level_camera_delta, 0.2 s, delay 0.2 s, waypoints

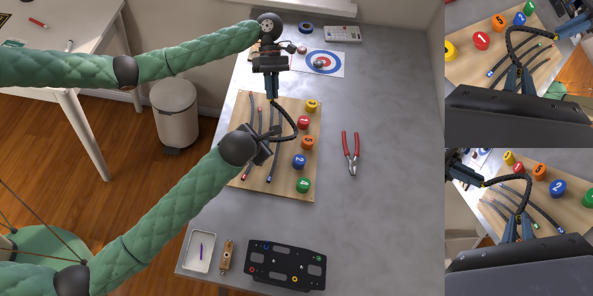R 123 832 614, 39 68 62, 63 29 -72, 11. L 166 832 796, 8 69 -72, -88 -29 -38, 11. Camera 935, 1 82 58, 100 -1 0

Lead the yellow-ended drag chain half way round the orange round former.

R573495508497506500489 L560495460502494499489
